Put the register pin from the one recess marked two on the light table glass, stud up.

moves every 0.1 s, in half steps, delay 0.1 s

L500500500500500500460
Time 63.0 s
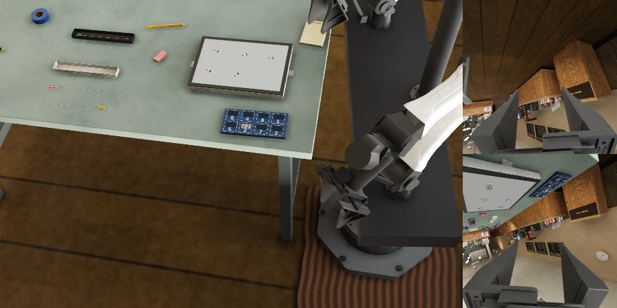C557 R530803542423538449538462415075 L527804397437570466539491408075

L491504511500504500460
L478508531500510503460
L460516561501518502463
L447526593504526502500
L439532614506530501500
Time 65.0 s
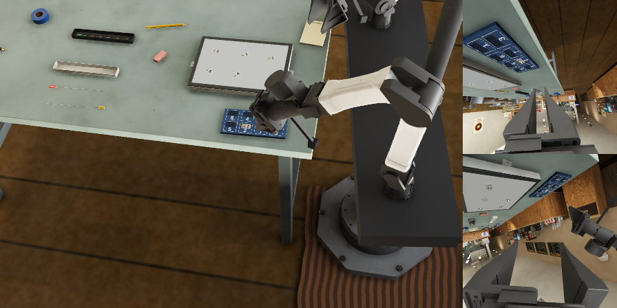C557 R530803542423538449538462415075 L487823474435569532456500410016

L450518571507512512500
L460514554
L467506539504502509500
hold
hold
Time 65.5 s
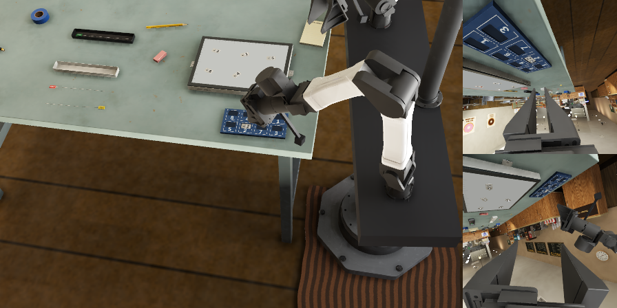C557 R530803542423538449538462415075 L482828484436567538449500414016

hold
L482492513
L481510519501500502500
L478532524499500498500
L472556536495502494500
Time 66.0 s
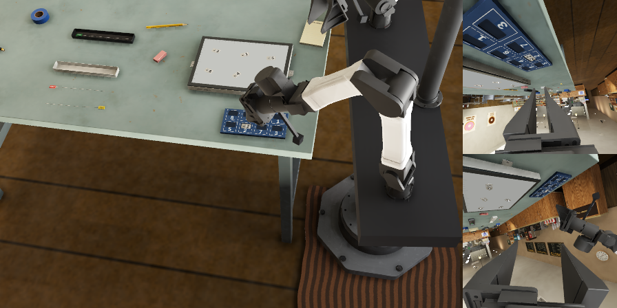C557 R530803542423538449538462415075 L480828485436566538449500414016

L468570541494502492500
L468570541495502494500
L470558537499502498500
L474540529
L476524525
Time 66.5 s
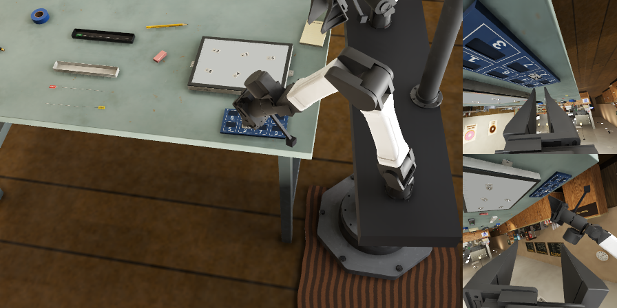C557 R530803542423538449538462415075 L477841490441572537447500415016

L478512524
L477504522505500506500
hold
L483498515
hold
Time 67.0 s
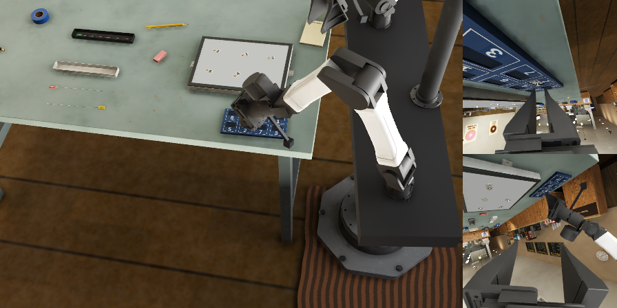C557 R530803542423538449538462415075 L476844492441571537447500415016

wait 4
L487504509
L487508509504498505500
L486512508
L488516507502498503500
L497522502500498500500
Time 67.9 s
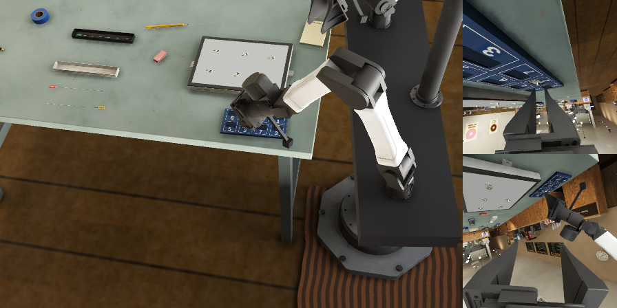C557 R530803542423538449538462415075 L475844492440571538447500415016

L503526498496498495500
L505524496
L505520496
hold
hold
L508524494496498495497
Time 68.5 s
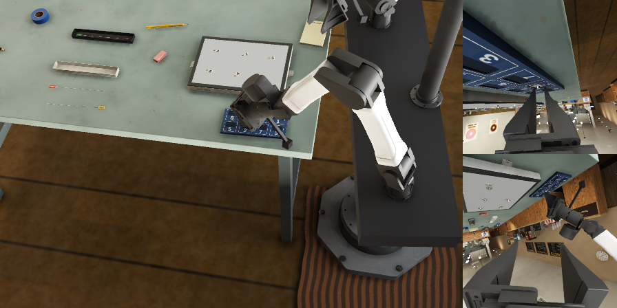C557 R530803542423538449538462415075 L475846492440571537447500415016

L513530491495498494500
L513532491494498492497
hold
L513528491495498494497
hold
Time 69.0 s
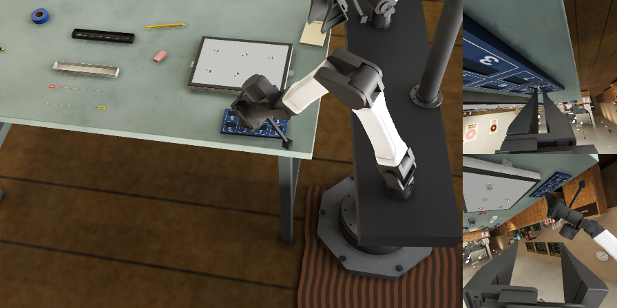C557 R530803542423538449538462415075 L475846492440571537447500415006

hold
hold
hold
L514528492497498492509
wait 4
L500488500500498500500
L489450508504498505500
L489428513505500506500
L491410519505502506500
L490406527
L494416532505504506500
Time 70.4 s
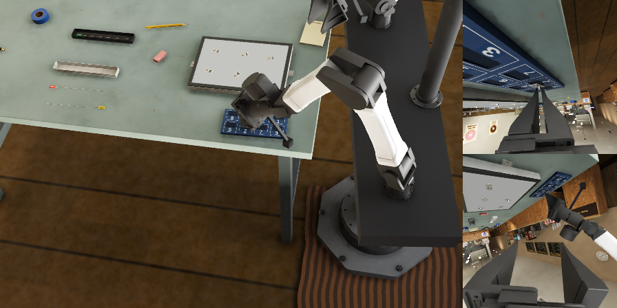C557 R530803542423538449538462415075 L475843492440571537447500415006

L502444526
hold
hold
hold
L503492525500504500500
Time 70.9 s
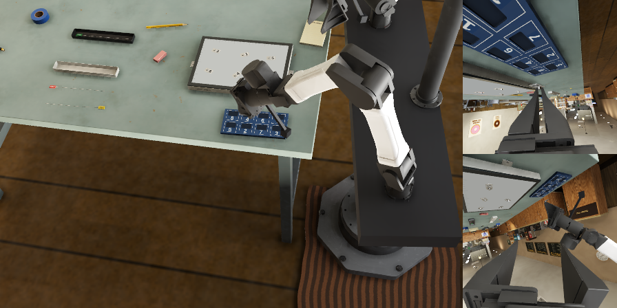C557 R530803542423538449538462415075 L475835496440569540445500417006

L507500550499508498500
L511496583499516498500
L517496611499520498500
L527502622496524495500
L536508620495524494500
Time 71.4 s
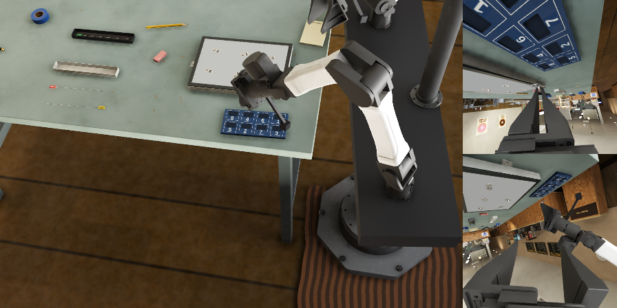C557 R530803542423538449538462415075 L475833505442568544440500420006

L538518616494522492500
L536528610492520493500
L529538600496516495500
L520548585499512498500
L518564551498508497500
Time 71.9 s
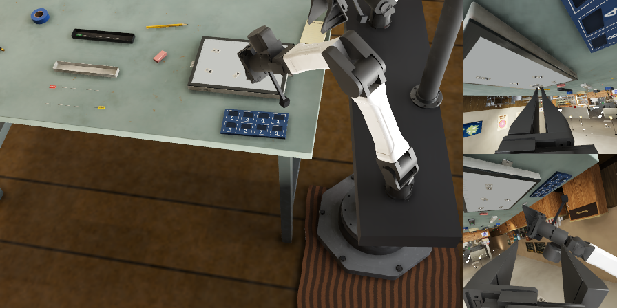C557 R530803542423538449538462415075 L481832528449568553428500431006

L517574520495504496500
L512566503495500496500
L506550498495498496500
L509546491494498495500
L513550483491498491500
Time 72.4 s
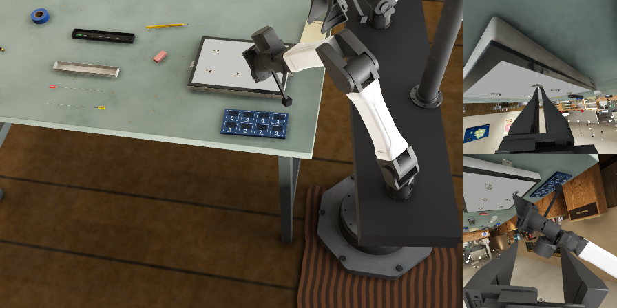C557 R530803542423538449538462415075 L484841534453570553425500434006

L516556481489498491500
L517560480487498489500
L517546483490498490500
L513532483492498493500
L514528485
hold
hold
L514530485492498493528
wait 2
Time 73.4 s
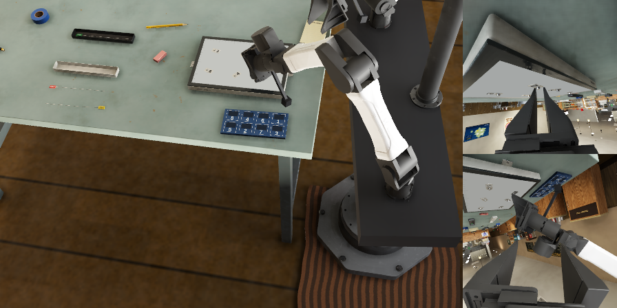C557 R530803542423538449538462415075 L484841534453570554425500434024

hold
L507504490495498496500
L497458500501498502500
L498428497505498504500
L508412484501498502500
L518390470
L523376456502496503500
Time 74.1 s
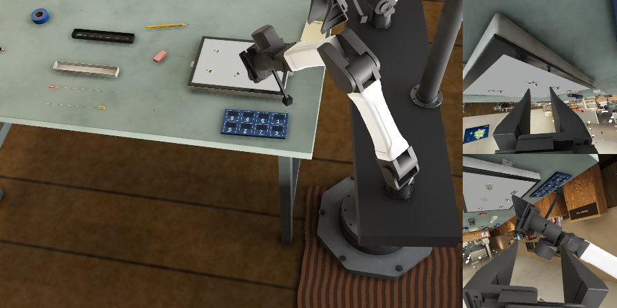C557 R530803542423538449538462415075 L484837533453570553425500434034

L532380442
L542396432498496497500
L545418430
L545438433492496493500
L539460442
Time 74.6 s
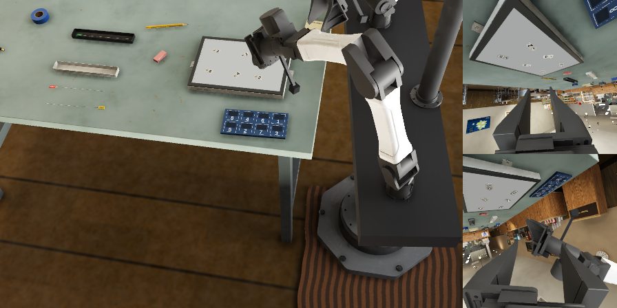C557 R530803542423538449538462415075 L488815526450566556426500433034

L530480456492496493500
hold
hold
hold
hold
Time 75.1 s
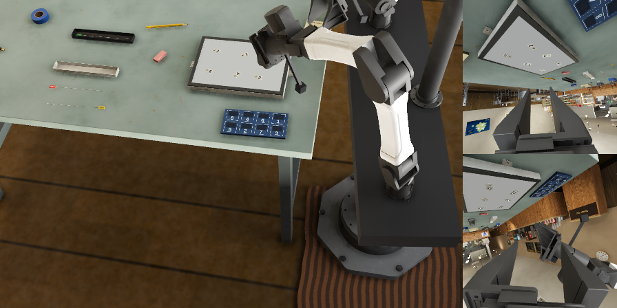C557 R530803542423538449538462415075 L492811522451568554426500433034

hold
hold
hold
hold
hold
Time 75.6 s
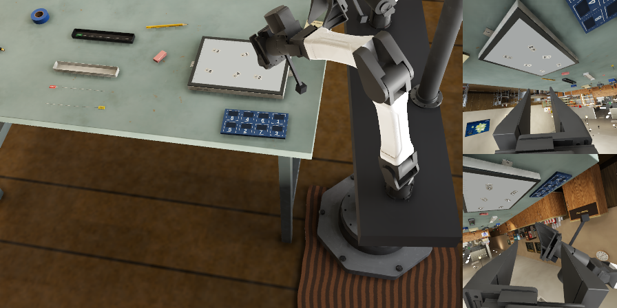C557 R530803542423538449538462415075 L492812521451569554426500433034

hold
hold
hold
hold
hold
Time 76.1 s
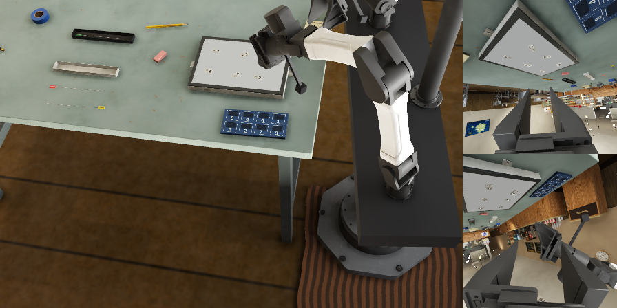C557 R530803542423538449538462415075 L492812521451569554426500433034

done
